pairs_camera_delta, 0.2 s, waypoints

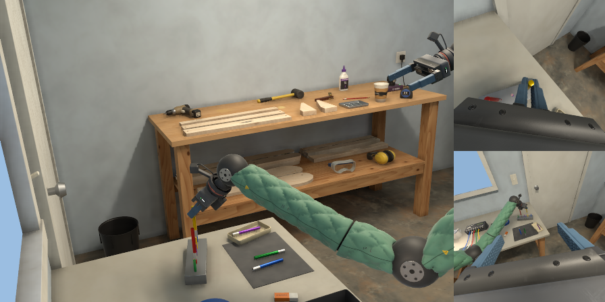R 527 -209 1361, -90 43 1, -17 -38 91, 110. L -99 182 1348, -55 63 55, 46 -32 83, 8. Camera 767, -6 -94 -33

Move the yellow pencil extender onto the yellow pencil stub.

R: position x=-1 y=+0 z=+2 rotation rx=+0.0 ry=+0.1 rz=+0.0 | L: position x=-1 y=+0 z=+1 rotation rx=-0.1 ry=+0.0 rz=+0.0 grip=-8
